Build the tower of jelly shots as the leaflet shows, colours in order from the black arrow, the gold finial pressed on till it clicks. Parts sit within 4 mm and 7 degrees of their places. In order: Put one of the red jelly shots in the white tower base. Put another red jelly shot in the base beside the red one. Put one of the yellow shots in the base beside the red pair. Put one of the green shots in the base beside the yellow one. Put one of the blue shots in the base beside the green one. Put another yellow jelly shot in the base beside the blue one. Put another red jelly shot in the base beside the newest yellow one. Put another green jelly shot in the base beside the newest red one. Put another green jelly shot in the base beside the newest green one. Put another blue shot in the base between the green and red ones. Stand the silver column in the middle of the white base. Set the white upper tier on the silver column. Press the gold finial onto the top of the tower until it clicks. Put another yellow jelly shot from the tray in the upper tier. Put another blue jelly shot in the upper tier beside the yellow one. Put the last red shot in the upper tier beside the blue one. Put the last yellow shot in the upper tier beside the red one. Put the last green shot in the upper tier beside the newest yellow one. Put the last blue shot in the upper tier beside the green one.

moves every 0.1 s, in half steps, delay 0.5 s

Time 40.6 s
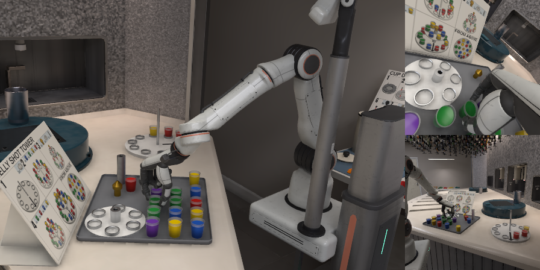C519 R472663564500600500421500561022t521536677i522597678m509562605r486557594l470555584e583547586

Rr500500496l501501496
R502494501m500500495r500500496l501501496
R502488501m500500496r500500496l501501496
R502470501m500500496r500501496
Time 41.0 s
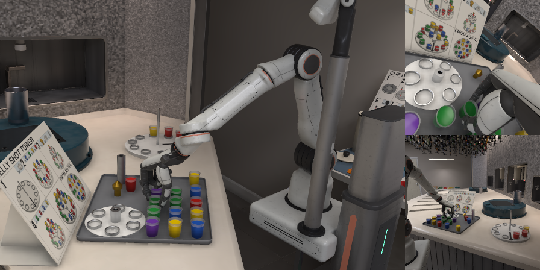C519 R472663564500600499421500561020t521536677i522594678m509562604r486557593l470555584e583547586

R500450504m500500496r500501496l500501497
R494432517m500500496r500501496l500501497
R487426535500502500500m500500496r500501496l500501497
R478436560m500501496l500501497
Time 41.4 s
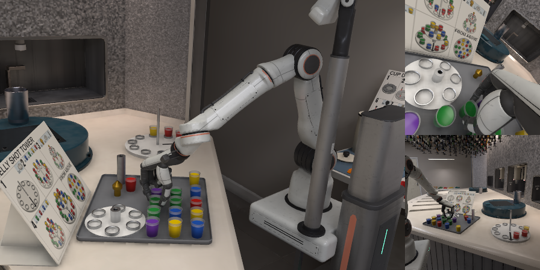C519 R472662564500600500421500561020t521537676i522593678m509562598r486557587l470557578e583547587

R472452582500502500500r499502498
R466466594500504500500
R464472598t501512498m500501499r499502498l500501499
R465476599502502501500
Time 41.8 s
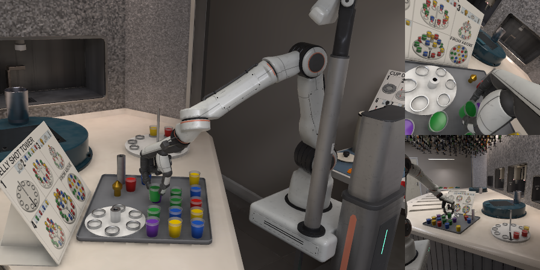C519 R471649568499600499421500562019t521537676i521593678m509562593r486558582l470558574e588546590

R468478598502504501500
R468482598502504501500
R467486600502504501500
R469488604
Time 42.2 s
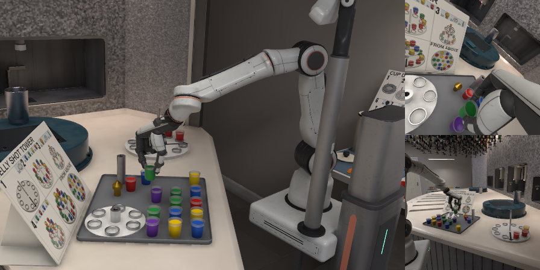C519 R463641587500600499422501563020t521537676i521593678m509563590r486560580l469559572e588545594

R472490603501504503500
R473490602502506504500
R473492602
R475496603502504501500
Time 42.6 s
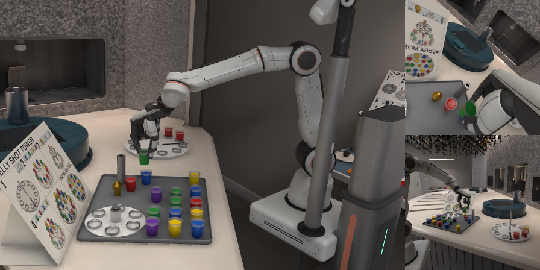C519 R455637609500600499424501565020t521537677i521594678m509564589r485561579l469560572e584546597

R478498605502504501500
R478500605502504501500
R481502604502504504500
R483504605502506504500
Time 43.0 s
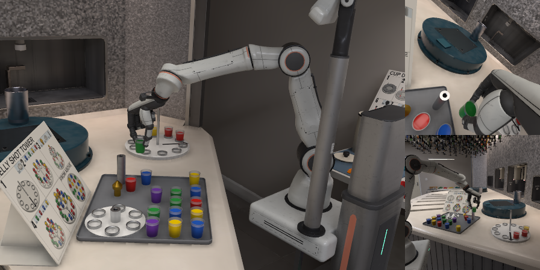C519 R449635632500600499425500567020t521537677i521594678m509564589r485561579l469560572e577549602

R485506605
R485508602502504501500
R487510603502504501500
R488512604
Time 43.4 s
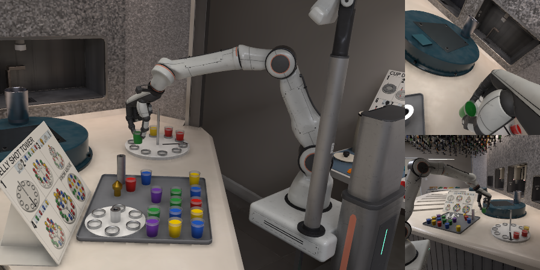C519 R443635655500600499427501569020t521537677i521594678m509564589r485561579l469560572e569553610

R490514605502504504500
R491516603t500512497i502489498r500501500
R492518602502504501500
R493520604502504501500
